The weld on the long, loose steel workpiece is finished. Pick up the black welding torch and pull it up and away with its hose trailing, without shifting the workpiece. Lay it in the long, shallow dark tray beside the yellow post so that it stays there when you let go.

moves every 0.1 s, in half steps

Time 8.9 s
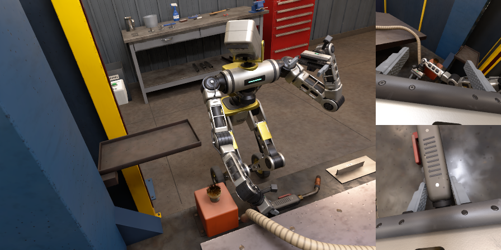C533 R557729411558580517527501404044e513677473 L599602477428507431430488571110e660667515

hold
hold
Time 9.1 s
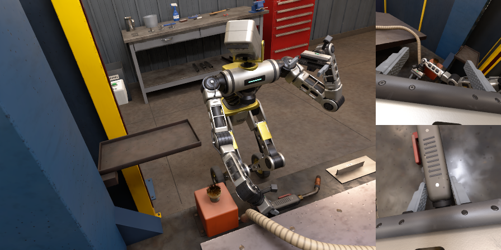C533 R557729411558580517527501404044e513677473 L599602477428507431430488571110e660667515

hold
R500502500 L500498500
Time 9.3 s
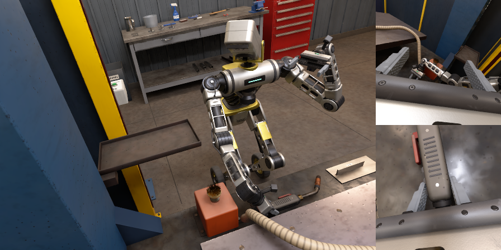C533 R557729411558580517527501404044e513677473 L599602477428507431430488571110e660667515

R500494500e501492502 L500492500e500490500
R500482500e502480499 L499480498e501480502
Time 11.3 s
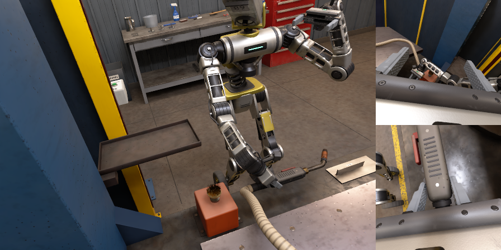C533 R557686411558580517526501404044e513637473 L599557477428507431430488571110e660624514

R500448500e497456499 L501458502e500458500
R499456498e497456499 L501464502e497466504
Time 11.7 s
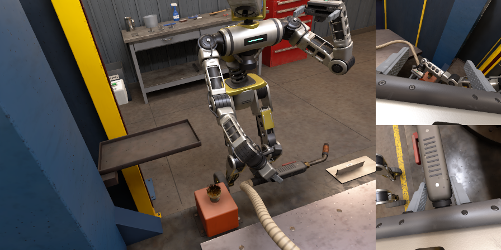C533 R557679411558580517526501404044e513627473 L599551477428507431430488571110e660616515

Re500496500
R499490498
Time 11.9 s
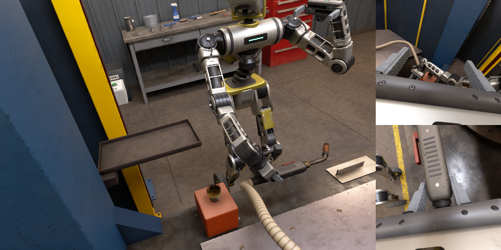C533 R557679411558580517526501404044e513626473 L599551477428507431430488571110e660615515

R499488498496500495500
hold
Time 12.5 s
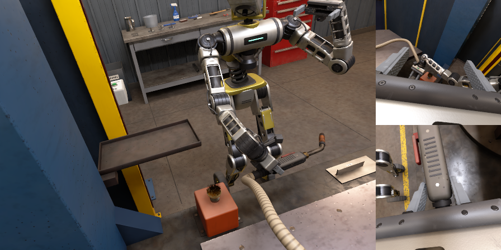C533 R556666412556580523538500407044e512624471 L599550477428507431430488571110e660615515

R498390505493468494500e486462469
R497400508491466495500e490462469
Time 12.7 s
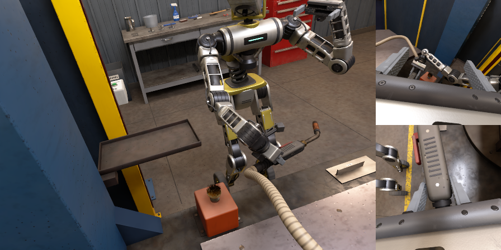C533 R556655412553580529549498413044e511620468 L599550477428507431430488571110e660615515

R496412511491466495500e488460470
R491430513492466493500e484462475
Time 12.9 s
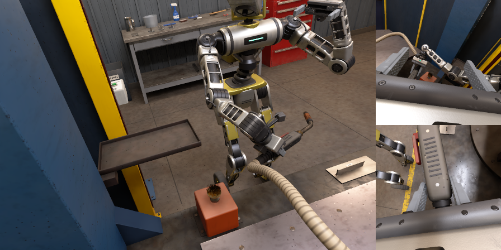C533 R555647414550580534560497420044e510615465 L599550477428507431430488571110e660615515

R483444517492464493500e479466479
R475454523494464492500e470476483
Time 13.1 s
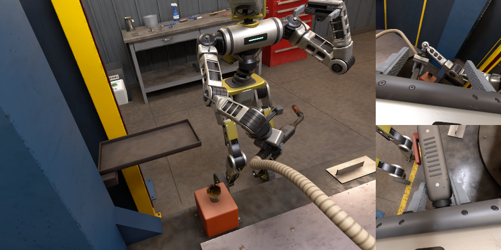C533 R553642416545580540571495429044e508611463 L599550477428507431430488571110e660615515

R469458528494464492500e456476485
R462464531494464492500e443470487
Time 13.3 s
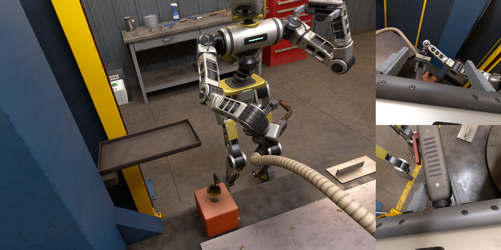C533 R550640419542580544578494437044e503609461 L599550477428507431430488571110e660615515

R460468532496464491500e439464489
R456474529498464490500e445464490
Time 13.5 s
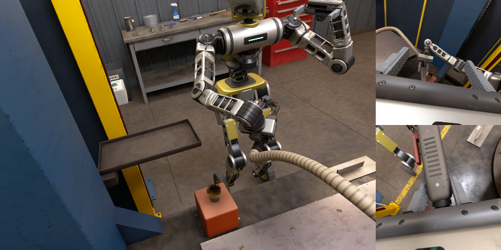C533 R545637423535579550587493451044e497605461 L599550477428507431430488571110e660615515

R452476525498464490500e452462492
R443478520496462491500e455456493
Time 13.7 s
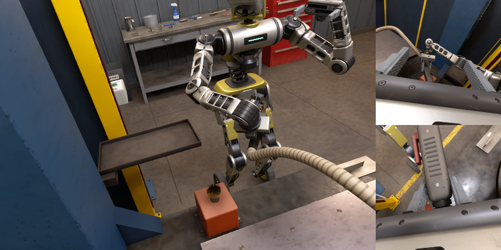C533 R539635426529579555593491464044e491601460 L599550477428507431430488571110e660615515

R437480516496462491500e455452494
R428482511497464488500e454446497
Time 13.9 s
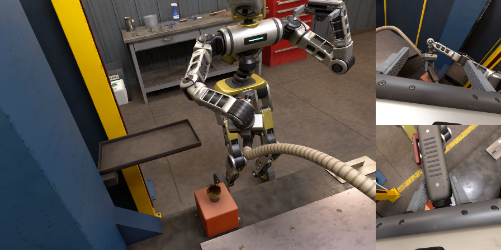C533 R531634427522579558597490477044e487596460 L599550477428507431430488571110e660615515

R421482510497464488500e458444500
R416484508498462490500e466444503 Le502500499
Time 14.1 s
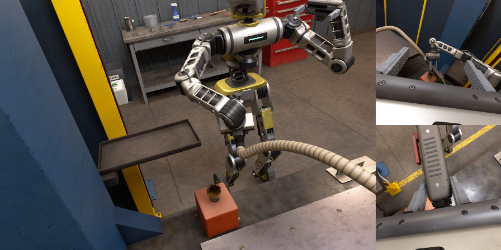C533 R522633428516578560599487490044e482590460 L599550477428507431430488571110e660615516

R414486509499462489500e468448502
R416486508499462487500e468456506
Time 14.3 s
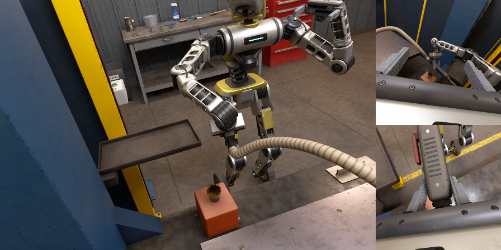C533 R512633429509578562599485504044e478585461 L599550477428507431430488571110e660615515

R422484512499462487500e471458509
R429488518501462488500e476468509 Le502502495
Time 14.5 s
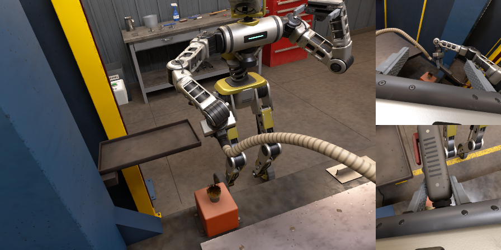C533 R503633431503578563597483517044e475580462 L599550477428507430430488571110e659615517

R433488518500462487500e475474512 Le504500489
R437490521500462487500e472482515 Le507498490
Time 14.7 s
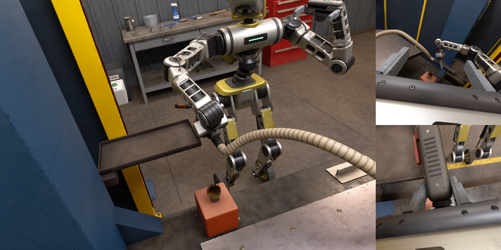C533 R496633433496577563593480530044e471577464 L599551477428507431430488571110e660616515

R439486524502462486500e473480517
R439490526505464487500e473484517 Le499500498
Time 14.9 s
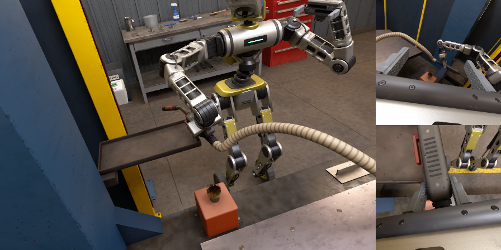C533 R489633436490577563588476542044e468575466 L599551477428507431430488571110e660615514

R441490525505464487500e468486517
R446490527506462484500e471484518
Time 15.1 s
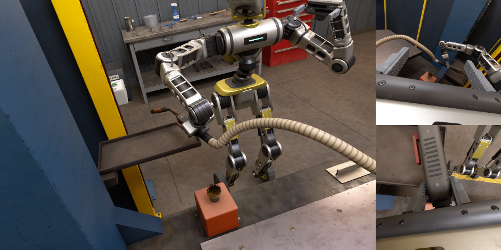C533 R482633439484576563581473553044e464573468 L599550477428507431430488571110e660615515

R452492529506462484500e473490517
R458490524507462486500e476492515
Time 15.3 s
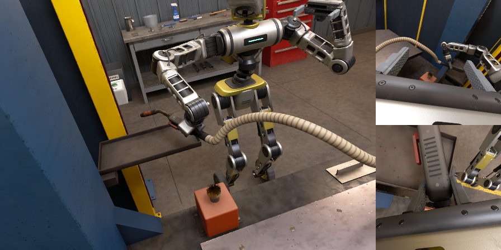C533 R478633441480575563574469560044e461572471 L599550477428507431430488571110e660615515

R463490524509462487500e482490513
R465492525511464486500e484490512
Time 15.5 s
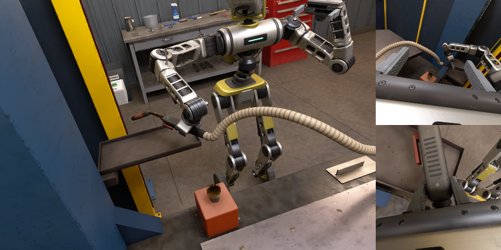C533 R472632445472573563562464570044e459571472 L599550477428507431430488571110e660615515

R469494523512466483500e485492511
R473494522514466482500e490492507
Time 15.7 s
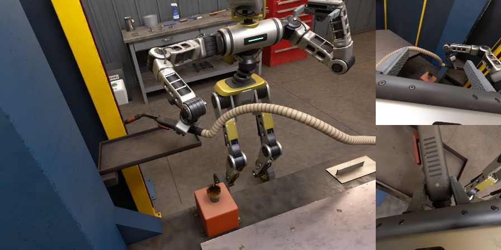C533 R469633447468571563552458574044e457570474 L599550477428507431430488571110e660615515

R475492523515464484500e492490506
R477494522516464486500e492494506
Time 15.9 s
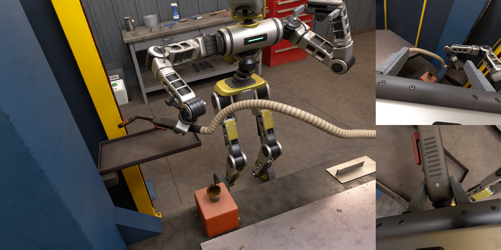C533 R465633450462569562541452578044e456569475 L599550477428507431430488571110e660615515

R478496519514464487500e492498506
R481498516511464490500
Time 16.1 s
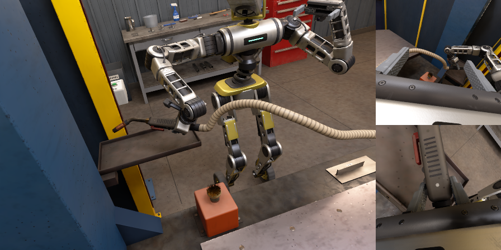C533 R463633452456566561530447579044e455569476 L599550477428507431430488571110e660615515

R484500514506462493500
R485506511501460493500
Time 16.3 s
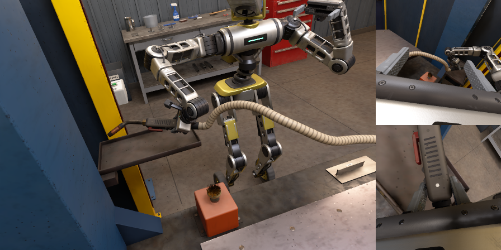C533 R461634453448565556519445582044e453569478 L599550477428507431430488571110e660615515

R487512506498460492500
R493518503495460494500
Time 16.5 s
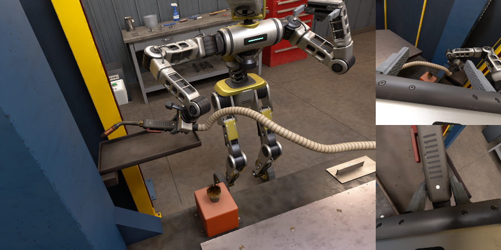C533 R459637454441565548507446584045e452569479 L599550477428507431430488571110e660615515

R496520502493462494500
R498520501493470494500
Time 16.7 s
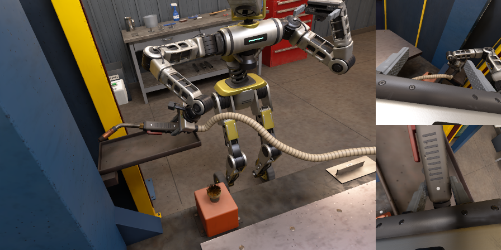C533 R459638454436567539496447585045e450570481 L599550477428507431430488571110e660615515

R495526503494478496500
R495528503495484498500
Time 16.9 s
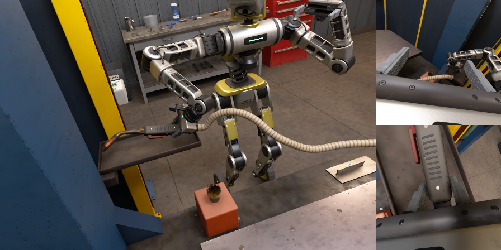C533 R458641454435568534491449585045e450571481 L599550477428507431430488571110e660615515

R497522504495488498500
R498514505
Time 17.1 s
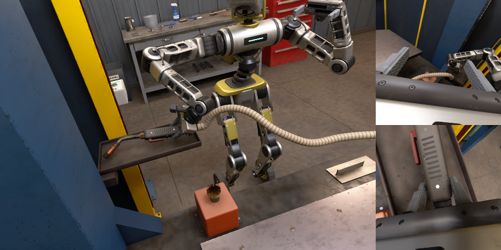C533 R458643455434568532489449585044e449571482 L599550477428507431430488571110e660615515

R499508503497494499500
hold
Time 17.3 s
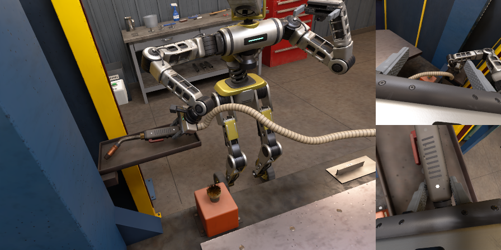C533 R458643455434568532489449585045e449571482 L599550477428507431430488571110e660615515

hold
R500502500
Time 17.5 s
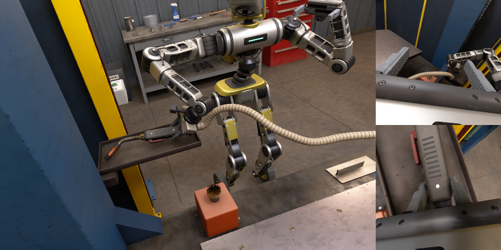C533 R458643455434568532488449585045e449572482 L599550477428507431430488571110e660615515

hold
hold
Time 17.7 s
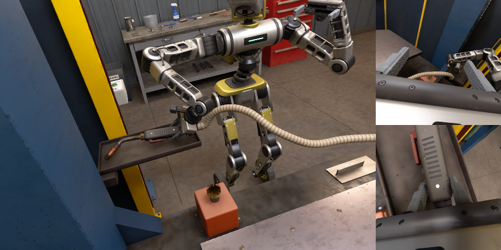C533 R458643455434568532489449585045e449572482 L599550477428507431430488571110e660615515

hold
hold
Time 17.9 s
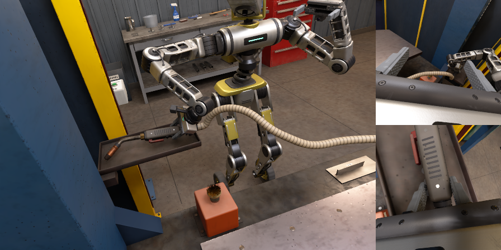C533 R458643455434568532489449585044e449572482 L599550477428507431430488571110e660615515

hold
hold
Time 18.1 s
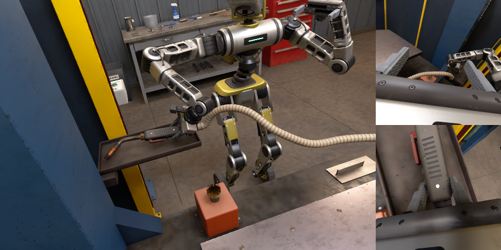C533 R458643455434568532489449585044e449572482 L599550477428507431430488571110e660615515

hold
hold
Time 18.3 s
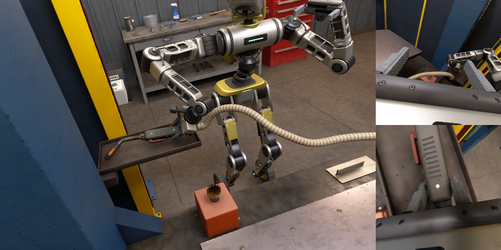C533 R458643455434568532489449585044e449572482 L599550477428507431430488571110e660615515

hold
hold
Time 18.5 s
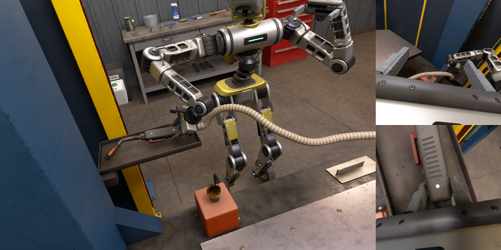C533 R458643455434568532489449585044e449572482 L599550477428507431430488571110e660615515

hold
hold
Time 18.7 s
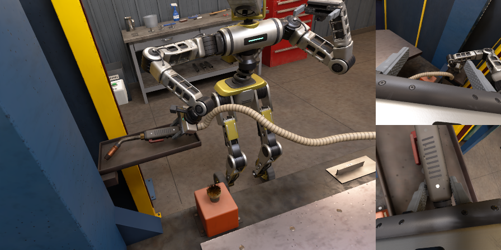C533 R458643455434568532489449585044e449572482 L599550477428507431430488571110e660615515

hold
R502494499496500497500
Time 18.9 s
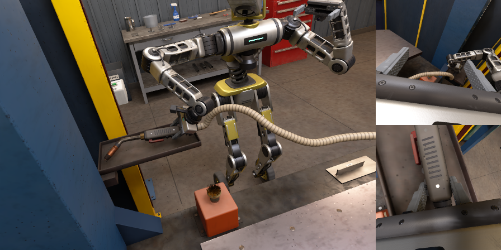C533 R458643455434568532489449585045e449572482 L599550477428507431430488571110e660615515

hold
hold
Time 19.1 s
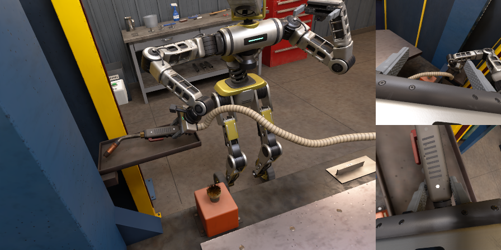C533 R458643455434568533490449585044e449571482 L599550477428507431430488571110e660615515

hold
hold
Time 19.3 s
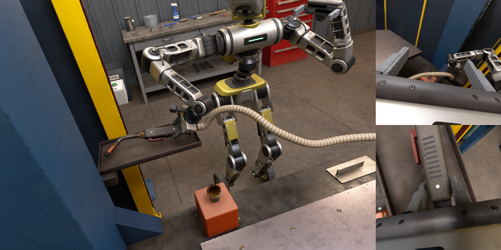C533 R458643455435568533490449585044e449571482 L599550477428507431430488571110e660615515

R502494499496500497500
hold
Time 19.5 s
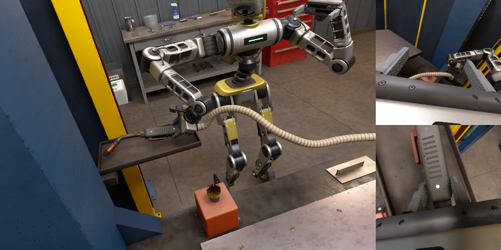C533 R458642455435568534491448585044e449571482 L599550477428507431430488571110e660615515

hold
hold
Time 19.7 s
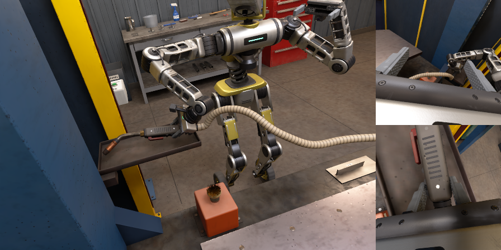C533 R458642455435568534491449585044e449571482 L599550477428507431430488571110e660615515

R500504496495492498528
R497516495496488502500
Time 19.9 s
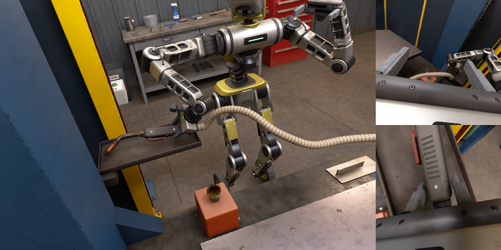C533 R458643455434568531489450586065e449571482 L599550477428507431430488571110e660615515

R496518497494490501500e491514509
R497508499490496498500e485518516
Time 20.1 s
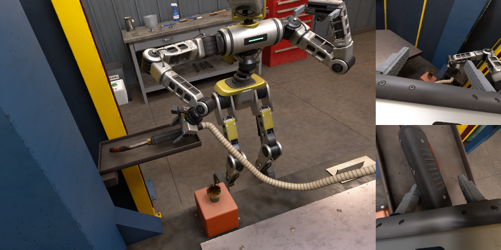C533 R459645454433569528486451586073e449573482 L599550477428507431430488571110e660615515

R496498500484500499500e482510522
R497498499479500497500
